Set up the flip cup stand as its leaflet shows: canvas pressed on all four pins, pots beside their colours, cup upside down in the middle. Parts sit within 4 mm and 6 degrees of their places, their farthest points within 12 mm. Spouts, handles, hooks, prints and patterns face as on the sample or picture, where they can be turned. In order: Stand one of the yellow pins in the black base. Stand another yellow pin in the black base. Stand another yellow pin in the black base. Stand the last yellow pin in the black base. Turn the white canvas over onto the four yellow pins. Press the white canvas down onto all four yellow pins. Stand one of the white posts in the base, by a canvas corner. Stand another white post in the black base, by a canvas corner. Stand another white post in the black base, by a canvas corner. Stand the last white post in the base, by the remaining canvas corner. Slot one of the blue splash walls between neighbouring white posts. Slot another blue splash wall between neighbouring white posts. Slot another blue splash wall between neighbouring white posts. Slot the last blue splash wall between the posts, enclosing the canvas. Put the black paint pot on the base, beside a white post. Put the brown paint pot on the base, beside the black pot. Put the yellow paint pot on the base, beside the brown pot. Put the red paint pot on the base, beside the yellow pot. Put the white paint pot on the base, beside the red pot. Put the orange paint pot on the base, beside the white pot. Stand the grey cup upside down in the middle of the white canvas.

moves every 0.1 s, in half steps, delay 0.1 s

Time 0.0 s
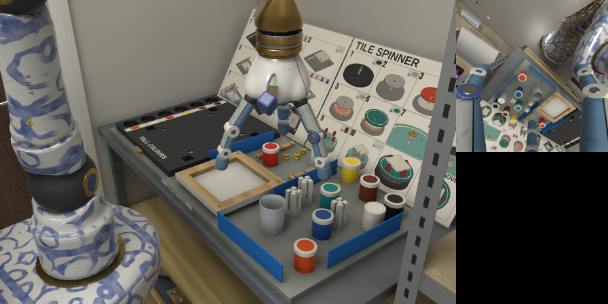C530 R515588398500600500427501568142t500418647i571541647m429541647e434525400

hold
R502506501t500506500i495497500m505497500
R505516504t500512500i490494500m510494500
R505522507i490494500m510494500
R505522507t500509499i491495499m509495499
R505514504t500506500i491495500m509495500
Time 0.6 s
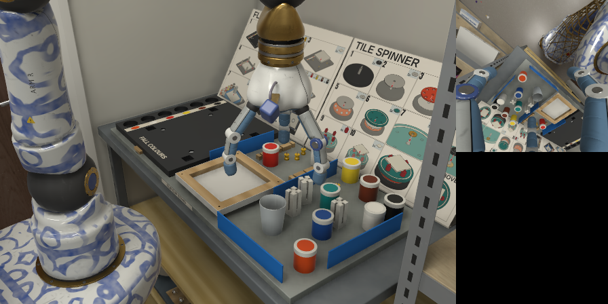C530 R516591399500600500427501568125t500429647i561535647m439535647e435525401

Rt500506500i490495500m510495500
Rt500506500i490494500m510494500
Rt500507500i490494500m510494500
Rt500507500i490494500m510494500
Rt500508500i490494500m510494500
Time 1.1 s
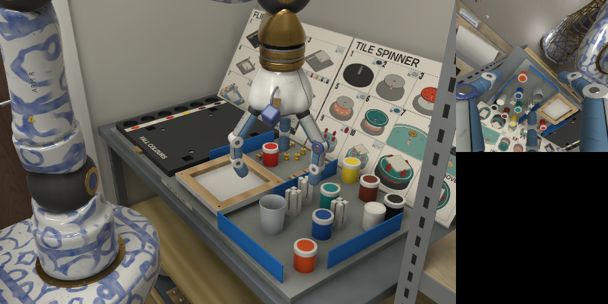C530 R517592400500600500427500568097t500439647i547527647m453527647e435525402

R500500500t500508500i490494500m510494500
Rt500509500i490494500m510494500
R500498500t500509500i489494500m511494500
R500484500t500509500i489494500m511494500e500484500
R500468500t500512500i489494500m511494500e500466500
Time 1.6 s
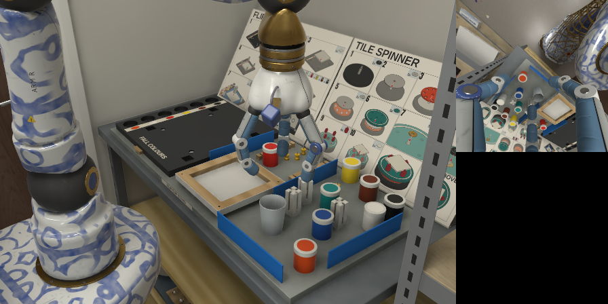C530 R517592400500600500427500568066t500452647i533519647m467519647e435525402

R500458500t500512500i489494500m511494500e500458500
R500456500t500512500i489494500m511494500e500458500
R500462500t500512500i495497500m505497500e500460500
R500478500t500512500i495497500m505497500e500472500
Rt500512500i497498500m503498500e499490502
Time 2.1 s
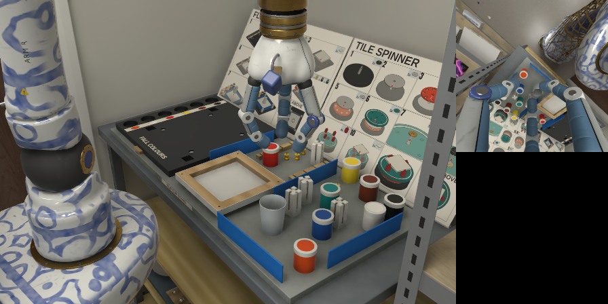C530 R517581400500600500427501568034t500470647i519511647m481511647e435514402

Rt500503499i494496498m506496498
Rt500512494i482489490m518489490
Rt500504500i499500500m501500500
Rt500507498i494496497m506496497
Rt500510496i490494494m510494494 B501503497
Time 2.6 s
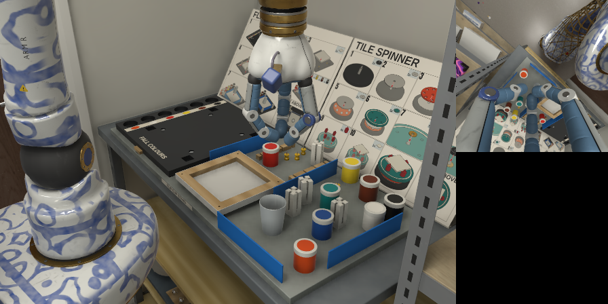C530 R517581400500600500427501568009t500483644i509505643m491505643e435513402

Rt500499502i506503503m494503503 B502512489
Rt500496503 B505525478
B508537468
B510545461
B511548457
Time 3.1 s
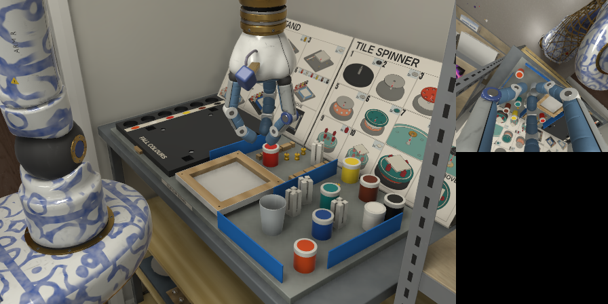C530 R509581402500600500432500574019t500482646i515508647m485508647e430513410

Ri501501500 B511547458
Rm500501500 B509543462
B507535469
B505523479
B502510491
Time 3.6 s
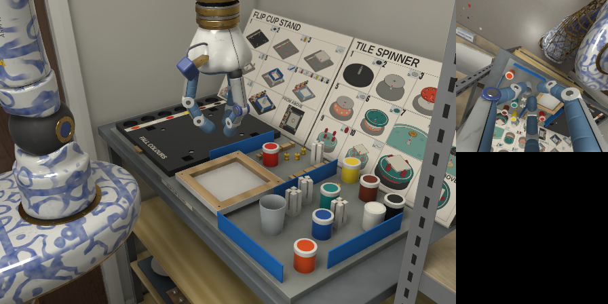C530 R495581410501600499443501582021t500482647i516509647m484509647e417513429

hold
hold
hold
hold
hold
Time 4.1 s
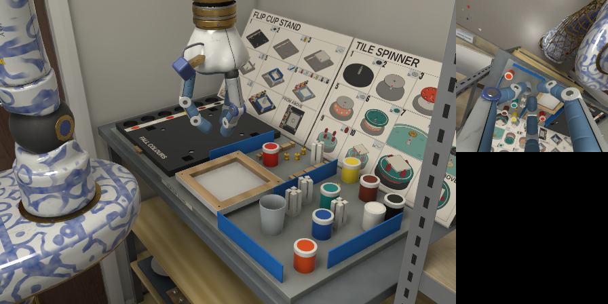C530 R495581410500600500444501583021t500482647i516509647m484509647e416513431

hold
R505488514500502500500
R514482530500506500500
R523502553500514500500
R532524573500518500500e538498593
R536538582500520500500e548504612
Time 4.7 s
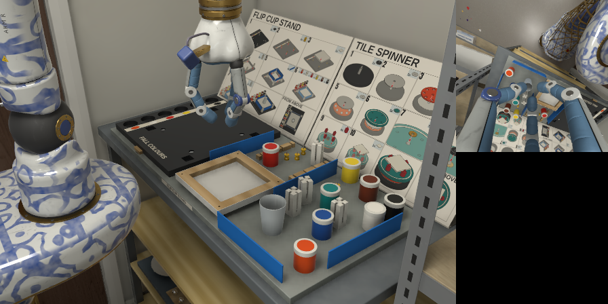C530 R497580416500600500448501586021t500482647i516509647m484509647e418513436

R538544585500520500500e544510594
R538542583500520498500e539514577
R538542583502520499500
R538542585502520500500
R538542585500520500500
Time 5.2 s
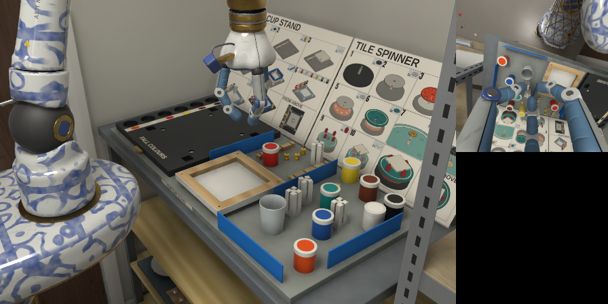C530 R508591440500600499465501594021t500482647i516509647m484509647e430516462

R536542584500520498500
R536544584502518499500e530532558
R538544583502518499500e533538561
R538544583500520498500
R536546582500520498500
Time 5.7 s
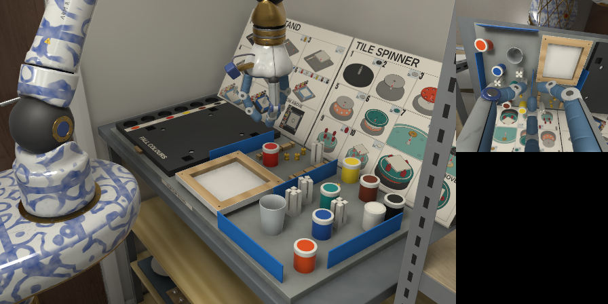C530 R518603463500600499483500599021t500482647i516509647m484509647e440525479

R536546582500518498500
R538546583502518499500
R536546582502520499500e530550546
R537546580502520499500e528556546
R538548583500518498500
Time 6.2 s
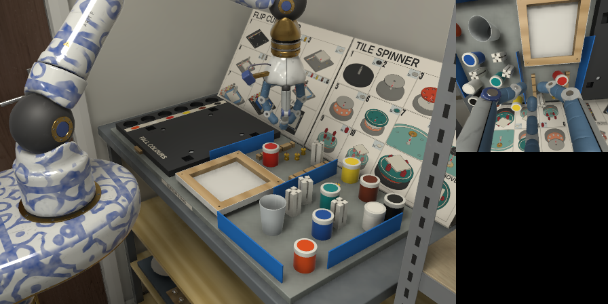C530 R528617486499600499502501600021t500482647i516509647m484509647e449537492

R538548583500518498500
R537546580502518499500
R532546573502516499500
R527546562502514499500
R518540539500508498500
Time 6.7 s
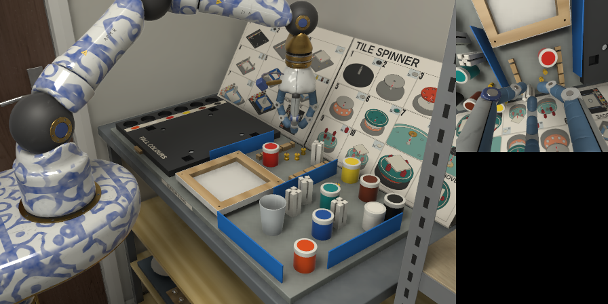C530 R537631508499600499519501598021t500482647i516509647m484509647e458554501

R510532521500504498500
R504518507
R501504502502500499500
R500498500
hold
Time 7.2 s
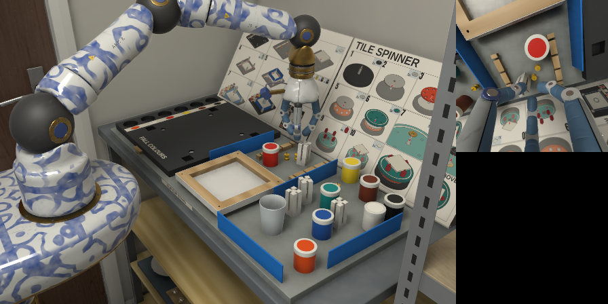C530 R540638514500600500523500597021t500482647i516509647m484509647e461560502

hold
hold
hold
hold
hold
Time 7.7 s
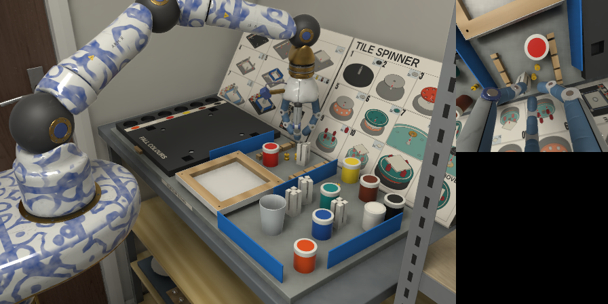C530 R540638514500600500523500597021t500482647i516509647m484509647e461559502

R500496502500506500500t500499500i501501500m498500500e498508508
R499492504500514500500e498508508
R498494508500522502500
R498498508500524502500t500499500
R501504506498520500500
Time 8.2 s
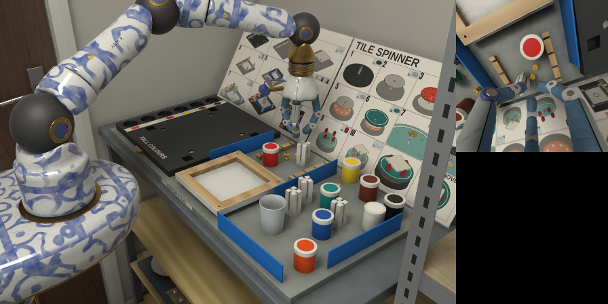C530 R540637515499600500533500595023t500481647i517510647m483509647e461561503

R501508504500514500500
R500506502500508500500
hold
hold
hold
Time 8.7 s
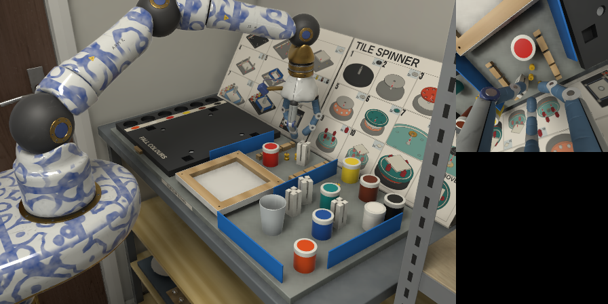C530 R540638516499600499543501590024t500480647i517510647m482509647e461562504

R500522500
R500544500
R500558498
R499562498
R498548500
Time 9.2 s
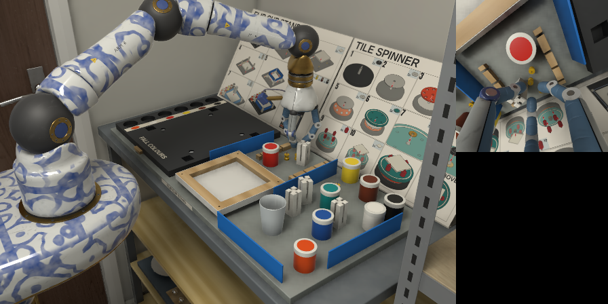C530 R540647516499600499543501590024t500480647i517510647m482509647e462565505

R500530500
R500514500
hold
hold
hold
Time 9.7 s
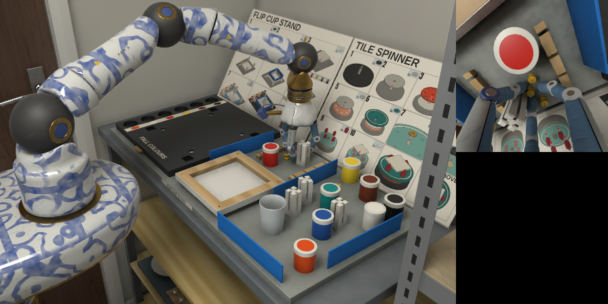C530 R539654516499600500543501590024t500480647i517510647m482509647e463568506

Rt500503500i497498500m503499500
Rt500505500i495497500m505498500
Rt500505500
Rt500505500i495497500m505497500
Rt500505500i495497500m505497500
Rt500505500i495497500m503498500
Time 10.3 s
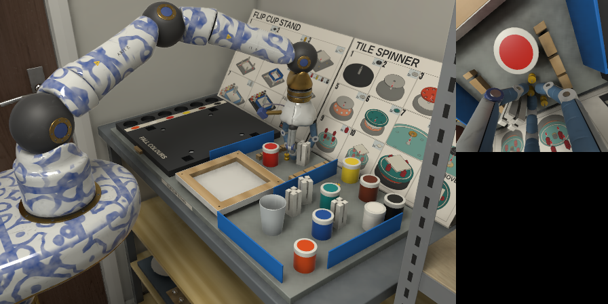C530 R539654516499600500543501590013t500486647i512507647m487508647e463568506

Rt500499500i495497500m501499499
Rt500502499i498499499m504497498
Rt500506497i494497496m509494495
Rt500510496i491495494m513493494
Rt500509496i492496495m510494495
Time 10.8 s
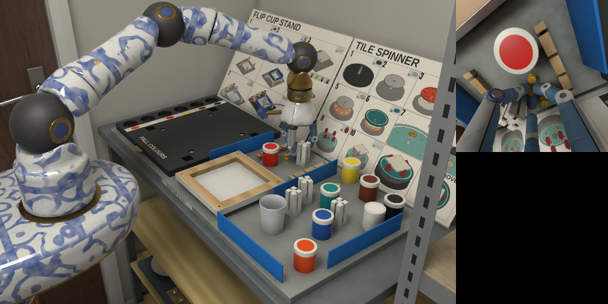C530 R539654516499600500543501590009t500487647i509505647m488507647e463568506

hold
Rm509493495
hold
hold
R500476500e496494501
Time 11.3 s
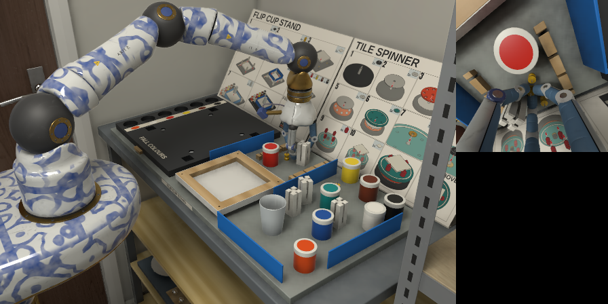C530 R539654516499600500543501590008t500487647i508505646m489507648e463568506

R500450500e492482498
R500426500e492470492
R498412501e490464489
R481420520500504500500i493495496m510492494e478464499
R462440538500510500500i492494495m511492493e465470510
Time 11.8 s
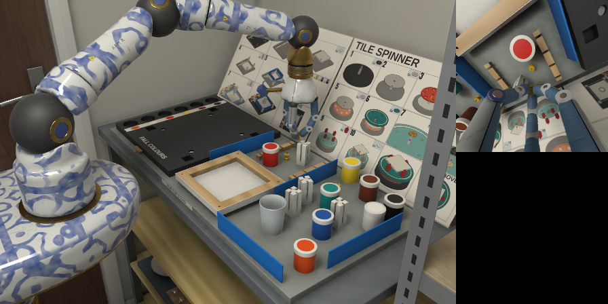C530 R539637516500600500544501590008t500487647i508505646m489507648e461562504

R446470557500514500500t500510495i491494494m512491492e451482524
R435494569500516500500t500508496i494496496m509493494
R429506576500518500500m509493495
R429508576500518500500
R429510576500518498500i493495496e441506531
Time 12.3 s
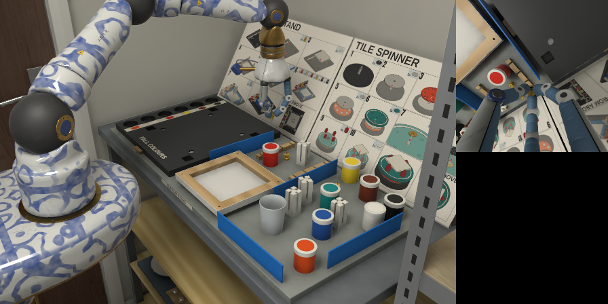C530 R522632534500600500556500583008t500487647i509505646m489507647e447557510

R429510576500518498500i493496497e441512531
R429510576500518500500
R429514574500518500500
R431516574500518498500t500508496i492495495m510492494
R431516574500518498500i493495496m509492495
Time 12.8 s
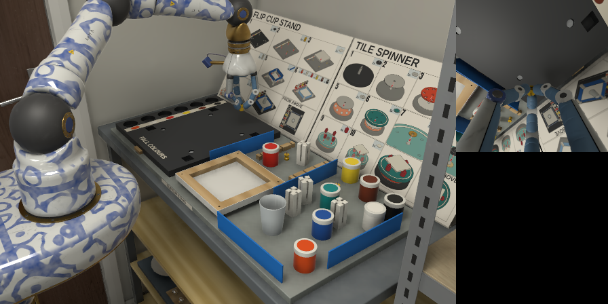C530 R503636554502600499570499572008t500487647i509505647m488507647e432559518

R429516574500518500500m510492494e459526519
R430520572500516500500t500509496i492495496m511491494e462532520
R439526566500514498500i491494495m513491493e471532518
R451532552502512499500i492495496m511492494
R470538532502508500500t500508496i493495496m510492494
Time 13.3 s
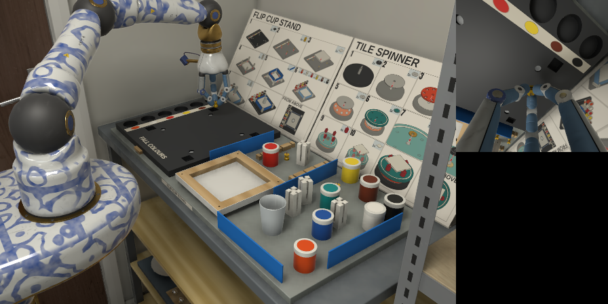C530 R484642574503600498580498560008t500487647i509505647m489506648e421567523

R486536515502504500500i494496496
R497522505
hold
R500500498500500500500
hold
hold
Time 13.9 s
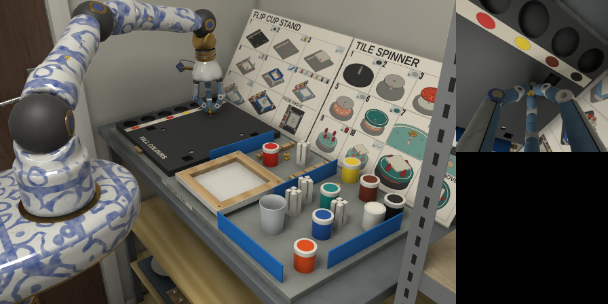C530 R481648577503600499582498557008t500487647i509505646m489506648e419571524

R501502502498500501500
R503504507
R502508509498500501500
R499508504
R500510500
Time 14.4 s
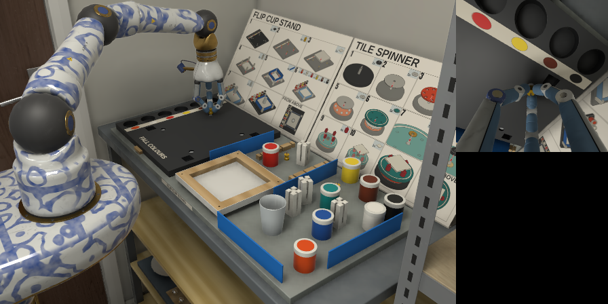C530 R482649578502600497582500557008t500487647i509505646m489506648e422573525

R500510500
R500508500
R500506500
hold
Rt499509496i493495496m511492494
Rt499510495i491495495m512491493
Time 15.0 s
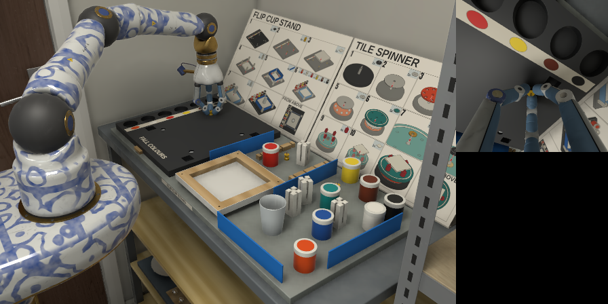C530 R482651578502600497582500557008t500487647i509505646m488507648e422574525

Rt500507497i494496497m508494496
R500500500t500501499i499499499m502498499
Rt500499500i501500500m499500500
Rt500498500i501501500m499501500
Rt500498500i502501500m498501500
Rt500498500i502501500m498501500
Rt500495500i506503500m495503499
Rt500497500i505503500
Rm497502499
Rm499500500
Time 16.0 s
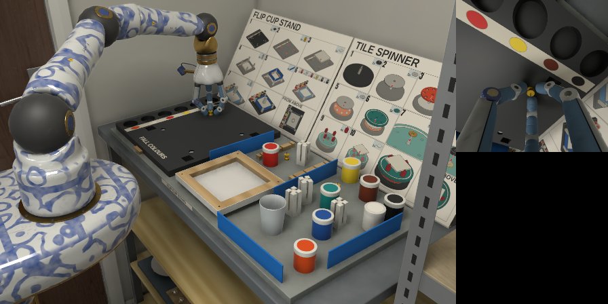C530 R482651578502600497582500557020t500482647i515508646m483510647e422574525

Rm501499500
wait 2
R500482498
R503462497
R513444487
R531436472500498500500e512472491
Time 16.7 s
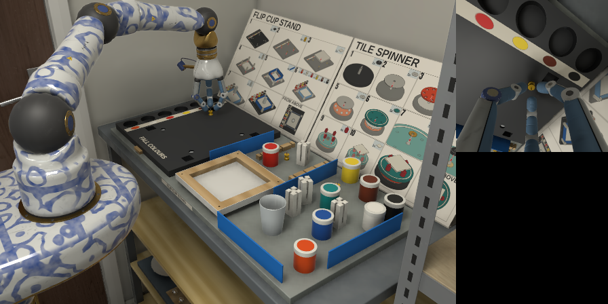C530 R482646578502600497582500558021t500481647i516509646m484509647e422572525

R552452453500496502500
R567474440500494502500
R577484434500494500500
R578486432500494500500e541488485
R576488431502494500500e544492486
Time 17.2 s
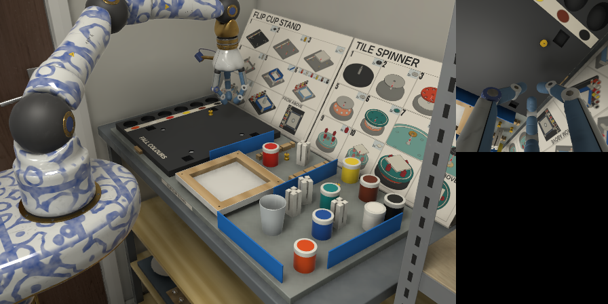C530 R499636563502600498579500561021t500481647i516509646m484509647e429564521

R578492432502494500500
R578494432500494500500
R575494433500494500500
R575494433500494500500
R578496432500494500500e559510475
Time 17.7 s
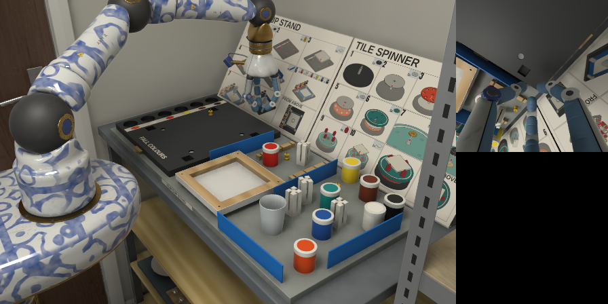C530 R520634545501600499575500566021t500481647i516509646m484509647e443562515

R578498432500494500500e562514471
R575502433502496500500e564514466
R570506438502496500500e562518465
R562510447500496500500e553522467
R541520464500496500500
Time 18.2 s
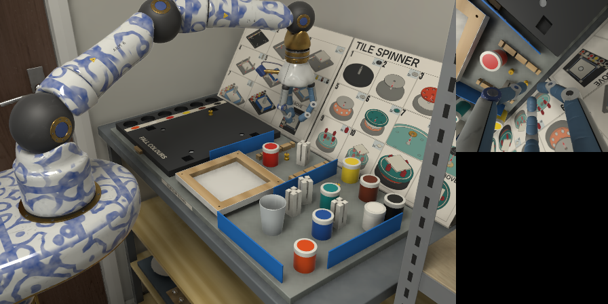C530 R541634527500600500572500569021t500481647i516509646m484509647e461566506

R521526480
R508520494
hold
hold
hold
hold
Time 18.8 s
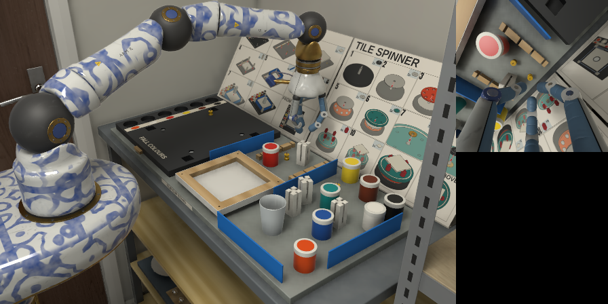C530 R545639523500600500571500570021t500481647i516509646m484509647e467570503

R499518494
R498540489
R499556494
R500562498
R500550498
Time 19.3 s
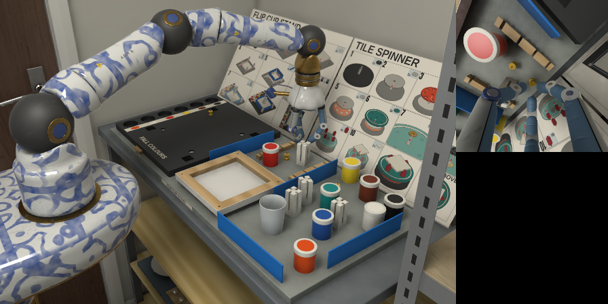C530 R545648522500600500571500570021t500481647i516509646m484509647e467572504

R499530498
R498512500
R500502502
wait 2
Rt500506500i496498500m505497500
hold
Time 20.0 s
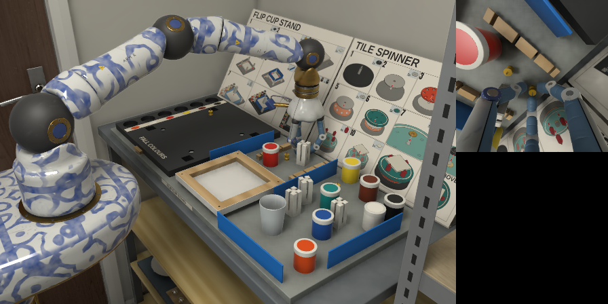C530 R545654522500600500571500570021t500481647i516509646m484509647e467575505

Rt500506500i496498500
Rt500506500i496498500m505497500
Rt500506500i496498500m505497500
Rt500503498i497498498m503498498
Rt500505496i493496496m508496495
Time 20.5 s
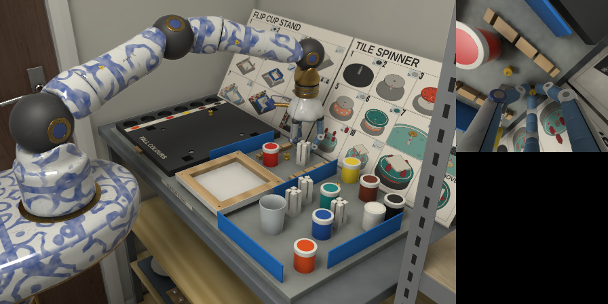C530 R545654522500600500571500570010t500488648i512507647m488507648e467575505

Rt500508494i489493493m512494492
Rt500509495
Rt500508496
hold
hold
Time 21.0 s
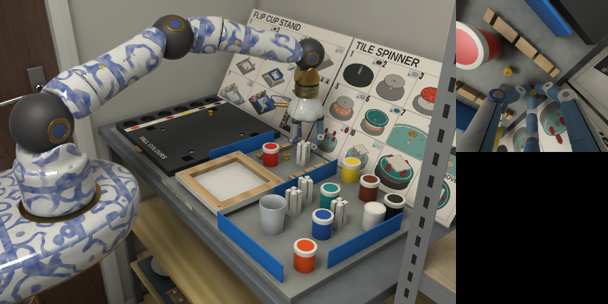C530 R545654522500600500571500570008t500489646i512507646m490506646e467575505

R500482500m510494494
R500462500e494486499
R500442500e491478496
R496430501e491470496
R480426506e477462503
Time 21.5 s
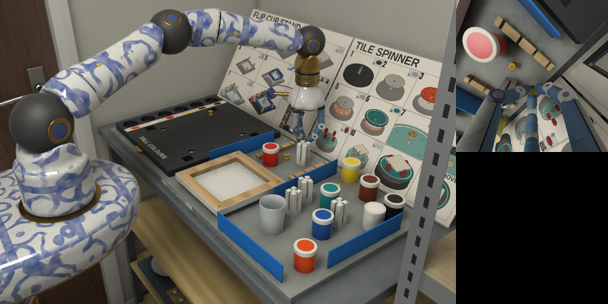C530 R545644522500600500571500570008t500489646i512507646m490506646e466572504

R458436513500500500500
R433460523
R413484529502500500500
R404496531
R402500531
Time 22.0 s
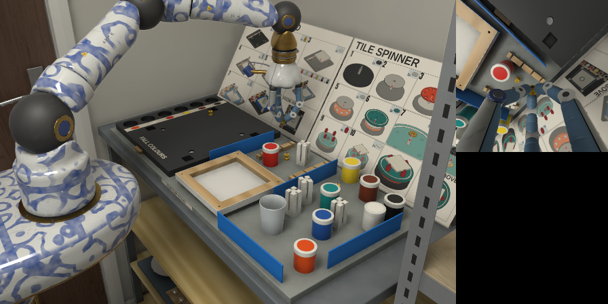C530 R528633527501600502571498570008t500489646i512507646m490506646e452559509

R404502533500500500500i488494493e413472521
R404502533502500500500e414476515
R404502533e420476508
R406502531e423476503
R406504531501500502500e424480499
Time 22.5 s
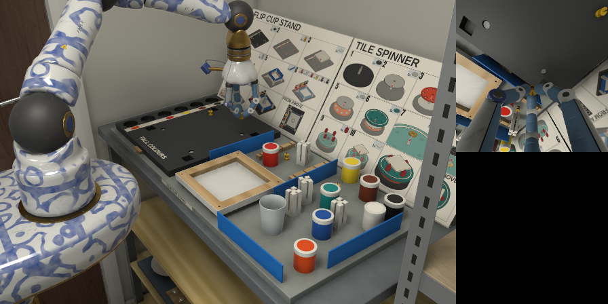C530 R502634536501600503571497570008t500489646i511507646m489506646e428550513

R404506531
R404506531502498500500
R406506531
R406508531i490493494m512495494e430494490
R406510531502500500500e430498490
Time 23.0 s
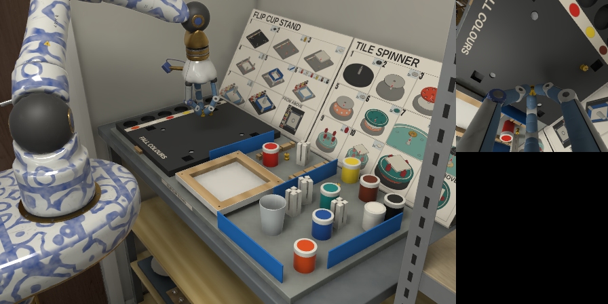C530 R475636545501600505570496571008t500489646i511507646m489506646e407545511

R404512533e436498485
R409514530e442500484
R422526525e452508493
R440538521502500500500e465516500
R466544513
